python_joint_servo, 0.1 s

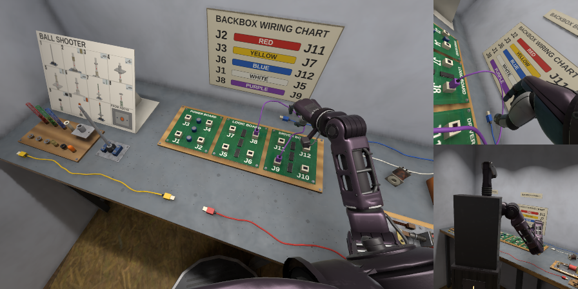R joints 4 34 15 110 40 -57 -16, 515 -351 952, 43 -10 -90, 89 20 40, 17, tips 13 19 104, 13 60 105, 5 37 62, -9 34 56, -18 33 50. Torso joints 709. Base. Camera 122 -17 1420, 58 -11 -81, -19 -98 0
arm.servo_j([0.074, 0.594, 0.266, 1.913, 0.700, -1.001, -0.273])
arm.gripper.move(0.017)
arm.move_thumb(0.013, 0.019, 0.104)
arm.move_index(0.013, 0.060, 0.105)
arm.move_middle(0.005, 0.037, 0.062)
arm.move_ring(-0.009, 0.034, 0.056)
arm.move_little(-0.018, 0.033, 0.050)
torso.move(0.709)
base.move(0.000, 0.000, 0.000)

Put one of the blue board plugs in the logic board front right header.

arm.servo_j([0.116, 0.578, 0.329, 1.828, 0.735, -1.036, -0.206])
arm.move_middle(0.005, 0.037, 0.063)
arm.move_little(-0.017, 0.033, 0.051)
